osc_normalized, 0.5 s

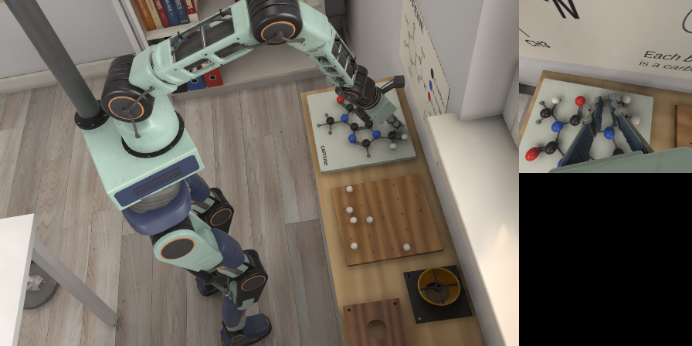R 617 -118 47, 47 2 -88, 6 -100 1, 15. Base. Camera 30 -906 1260, 13 57 -81, 88 -44 -16

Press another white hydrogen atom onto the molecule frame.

[0.017, -0.002, 0.058, 0.000, 0.000, 0.000, 1.00, 0.000, 0.000, 0.000]
